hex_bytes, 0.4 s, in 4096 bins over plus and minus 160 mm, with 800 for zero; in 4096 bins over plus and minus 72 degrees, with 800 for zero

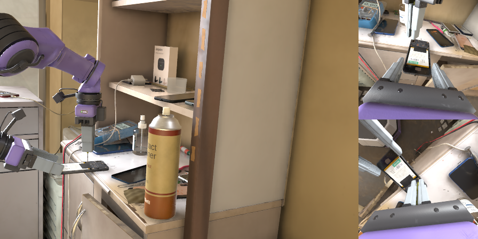R -233 299 1037, 1 100 1, 2 -1 100, 7. L -303 333 968, 81 41 41, 45 0 -89, 72. Camera 350, 1 19 98, 100 -7 0

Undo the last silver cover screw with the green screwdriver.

80881280080180F24FFF380080080080080080043A
